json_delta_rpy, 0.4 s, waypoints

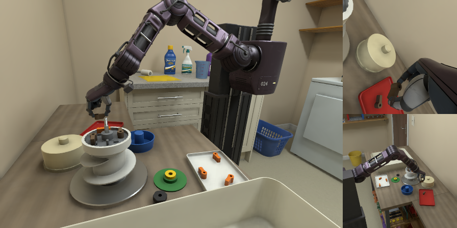R 26 -696 924, -29 2 -96, -7 -100 0, 18, tips 12 18 104, 12 58 105, 6 38 52, -8 35 47, -18 35 43. Base. Camera 645 -721 1139, -85 41 -34, 42 91 4

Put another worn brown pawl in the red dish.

{"arm": {"position": {"x": -79.2, "y": -2.6, "z": -59.4}, "rotation": {"roll": 0.0, "pitch": 0.3, "yaw": 1.3}, "grip": 0.04, "thumb": {"thumb_x": 0.6, "thumb_y": 10.9, "thumb_z": -2.0}, "index": {"index_x": 1.8, "index_y": -10.8, "index_z": -2.1}, "middle": {"middle_x": 0.0, "middle_y": 0.0, "middle_z": -0.1}, "ring": {"ring_x": -0.3, "ring_y": -0.7, "ring_z": 0.5}, "little": {"little_x": 0.3, "little_y": 0.0, "little_z": -0.1}}}
